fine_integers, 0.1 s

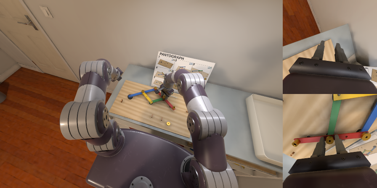R 522 8 58, 0 0 -100, 53 85 0, 33. L 512 388 176, 56 24 -79, 77 -50 40, 36. Base. Head 19 57. Camera 9 25 840, 51 18 -84, 33 -95 0
52247,781,5820,8629,30167,-49,3336,51233,38776,17641,24538,15194,9762,3586,0,0,0,3322,9960

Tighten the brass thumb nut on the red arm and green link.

52185,705,5823,801,31370,-48,3336,51235,38774,17639,24540,15191,9773,3586,7,11,1,3327,9960
